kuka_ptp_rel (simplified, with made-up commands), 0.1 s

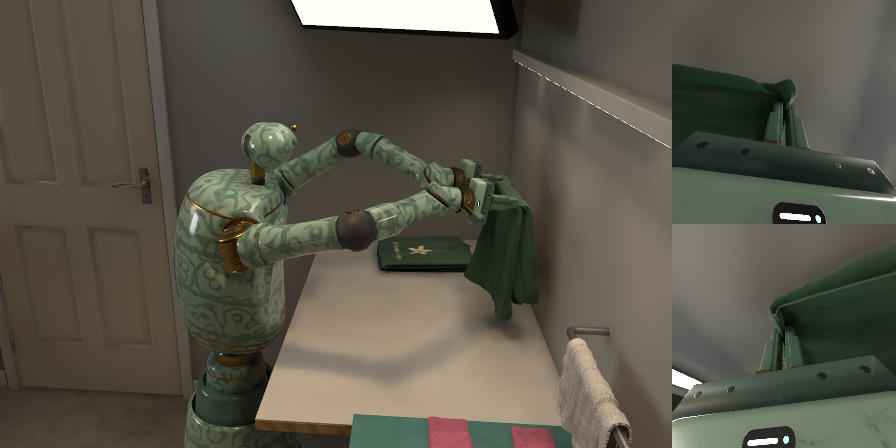R joints 119 24 -101 76 42 -43 1, 778 -90 1207, 96 25 -14, -14 0 -99, 6. L joints 138 -3 -143 64 74 -65 32, 781 115 1211, 94 32 -12, 14 -2 99, 6. Torso joints 260. Base. Camera 389 -1691 1708, -4 94 -33, 100 4 -1

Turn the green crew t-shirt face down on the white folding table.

R: PTP_REL {A1 -0.03, A2 0.02, A3 -0.01, A4 -0.05, A5 -0.02, A6 0.09, A7 -0.03}
R: GRIP(4.4)
L: PTP_REL {A1 -0.08, A2 -0.07, A3 0.01, A4 -0.15, A5 0.04, A6 0.01, A7 -0.09}
L: GRIP(5.4)
SET_base({forward 4.0, left 28.8, turn_left 1.42})
